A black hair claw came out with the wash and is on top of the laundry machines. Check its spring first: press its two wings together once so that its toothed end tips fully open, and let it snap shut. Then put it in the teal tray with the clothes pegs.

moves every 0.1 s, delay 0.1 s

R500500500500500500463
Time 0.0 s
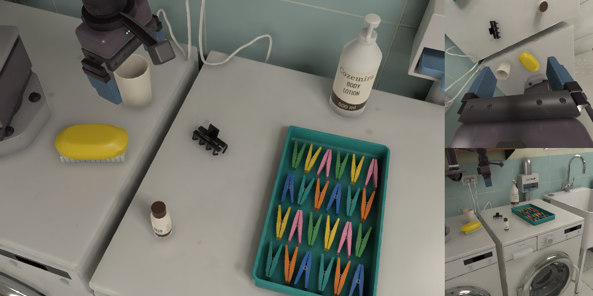C554 R465633383512599502445508417094e392561404

R504507505497501498500
R510519513492503496500
R514530520488504494500
R518537524486505492500
R520540525485505491500
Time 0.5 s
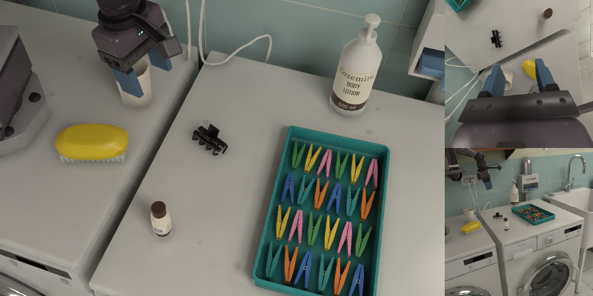C554 R471645391520597485440500420057e396562407

R520542525486504490500
R520543524488504489500
R520544523490504488500
R520544522491503488500
R519544520492502488500
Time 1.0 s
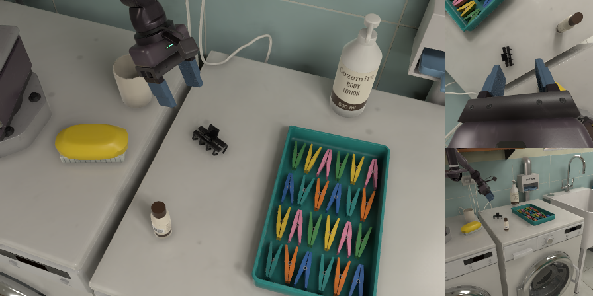C554 R482669404537586463435496424057e417570419

R518541516493501489500e537529527
R516537513495501489500e532530517
R512529508497500491500
R508519502
R504510498
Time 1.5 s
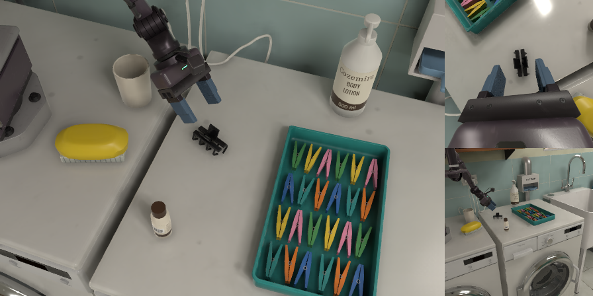C554 R489687410549576457434500425057e432583428

R501504498
hold
hold
R506510493
R511519487
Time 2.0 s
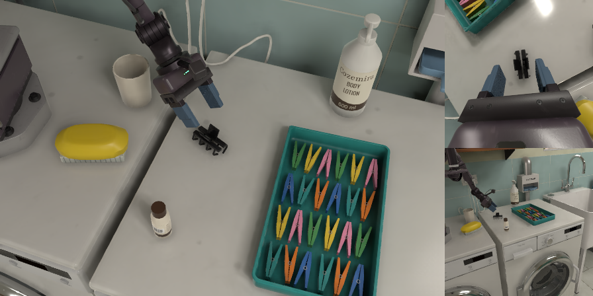C554 R490690408549576457434500425057e434586427

R510518488
R506512494
R503506497
hold
hold
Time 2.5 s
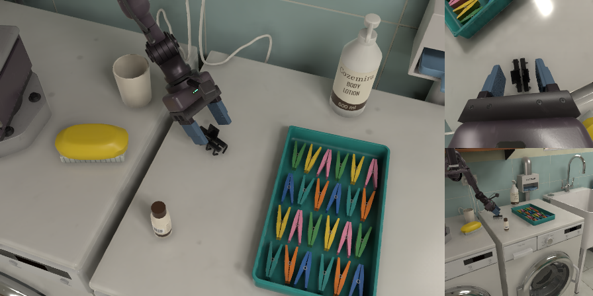C554 R493696405549576457434500425057e437591425

R500500500500500500460
R500500500500500500460
R500500500500500500460
R500500501500500500467
R499503500
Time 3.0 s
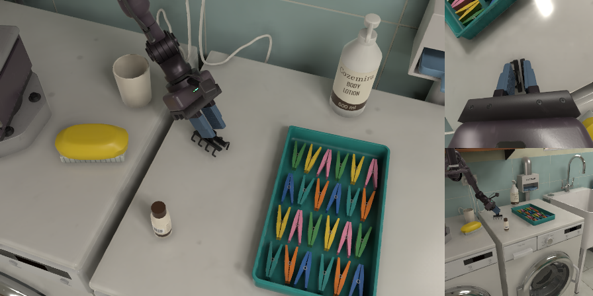C554 R494695405550575457434500425019e437591425

hold
hold
hold
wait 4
R499503500500500501538
hold
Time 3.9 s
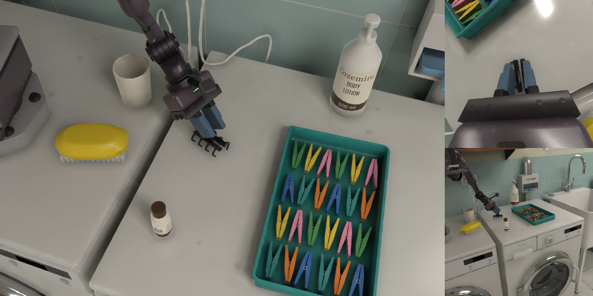C554 R494695405549575457434500425019e437591425

hold
hold
hold
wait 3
R500513500500500499497
R500525500
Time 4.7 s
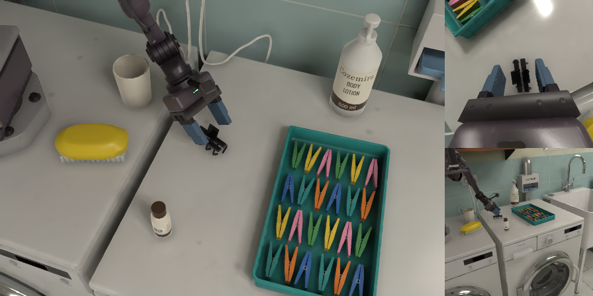C554 R494696405549576457434500425057e438593425

R500523500500500500500
R500515501
R500508501
hold
hold
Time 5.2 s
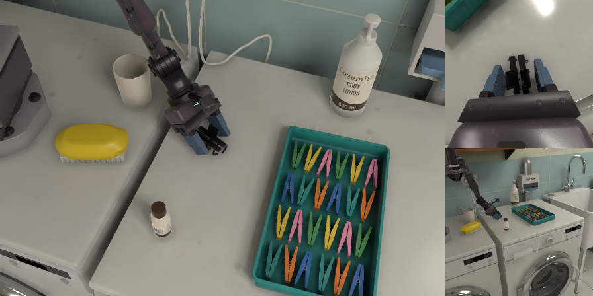C554 R494706405549575457434500425054e442599424

R500499500500500500460
R500500500500500500460
R500500500500500500460
R500500500500500500490
R500498499500500500490
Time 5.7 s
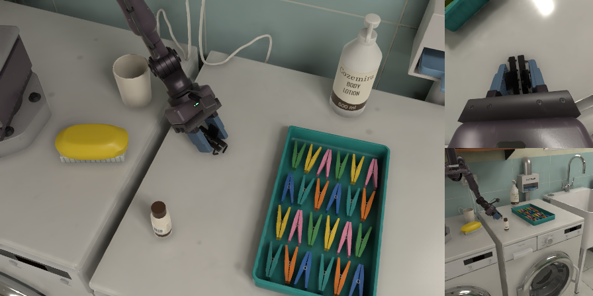C554 R494705405549575457434500425036e442599424

R501490498500499500490
R502479494
R507469485500497500500
R513464476500494500500
R519468470500492500500
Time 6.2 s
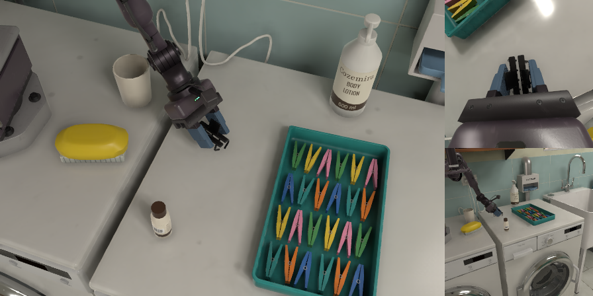C554 R496695400551575459437500423036e437590421

R524474466500491500500
R530482466500490500500
R536489468500489500500
R542496474500488500500
R545502479500488499500
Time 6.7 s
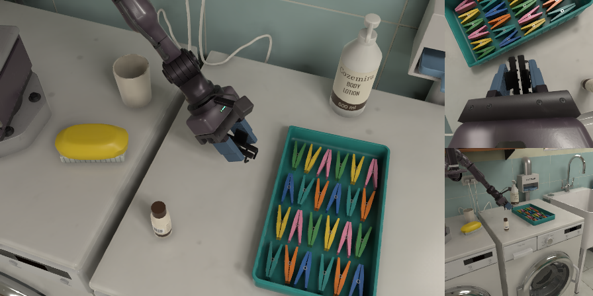C554 R512684383557576469452500412036e438593416

R548507486500489499500
R548511491500490499500
R543516499500491500500
R535519501500493500500
R522518503500495499500
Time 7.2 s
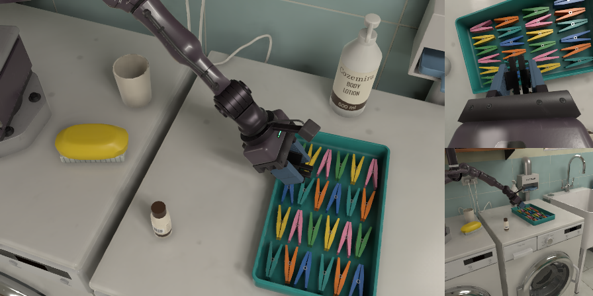C554 R536690377562576481470500404036e448620417

R511515502
R505509502
R501504501
R500501500500500500500
hold
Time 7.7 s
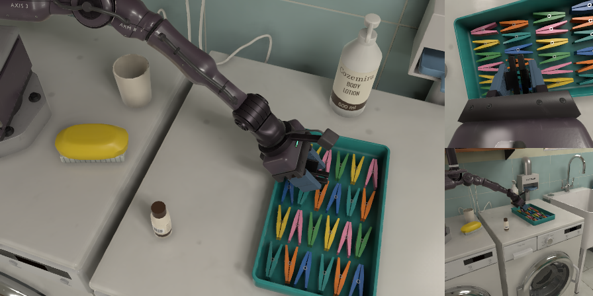C554 R541695378563575483473500404036e448626415

R500502500
R500509500
R500516500
R500515500
R500511500500500500515
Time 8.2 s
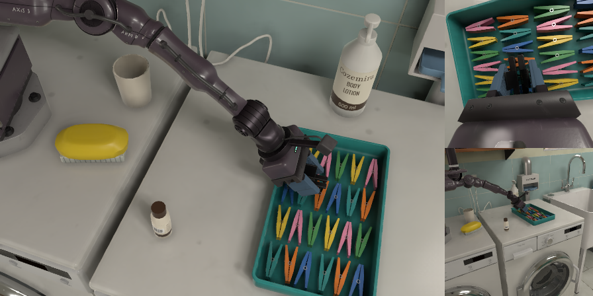C554 R541700378563576483473500404036e448631415

hold
hold
hold
hold
hold
R497487501
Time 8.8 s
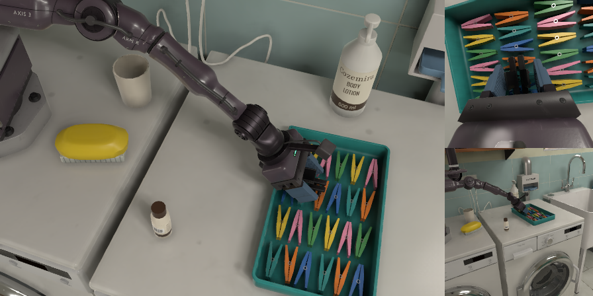C554 R541701378563576483473500404051e448632414

R493472502500500500519
R487460504
R481456506500500500535e490442506
R479459507e486446505
R480466506e486458505
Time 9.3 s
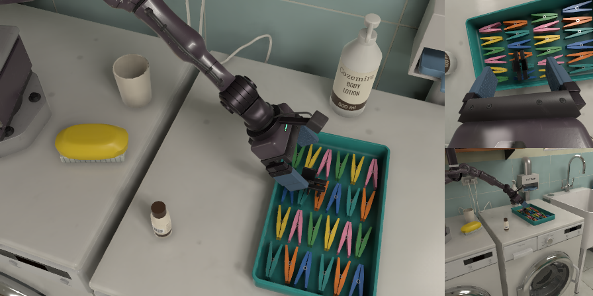C554 R533681380564575483473500404094e444606418

R488481504e491477504
R496494501e497493501
hold
hold
hold
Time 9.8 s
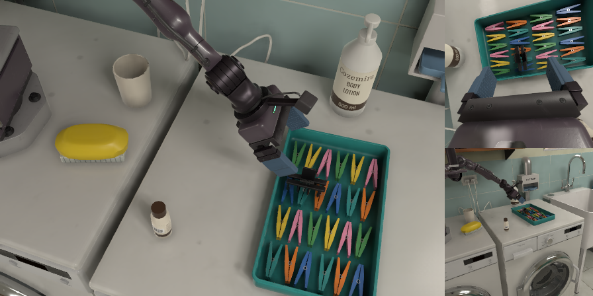C554 R530676381563575483473500404094e442600418

hold
hold
hold
hold
hold
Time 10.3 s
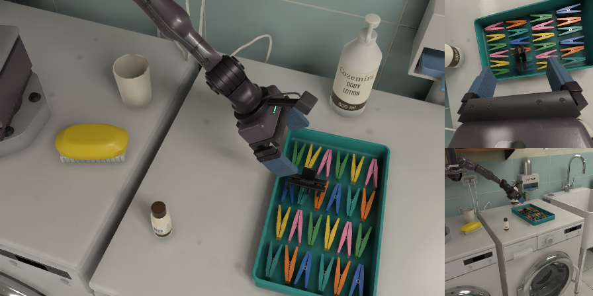C554 R530676381563575483473500404094e442600418

hold
hold
hold
hold
hold
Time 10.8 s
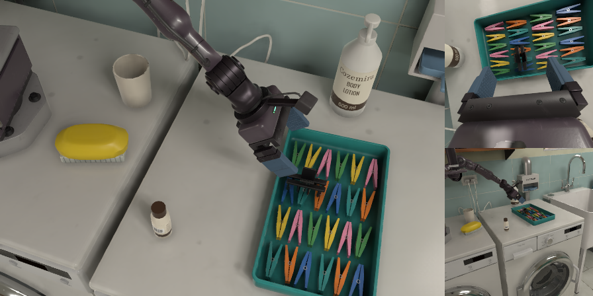C554 R530676381563575483473500404094e442600418

done
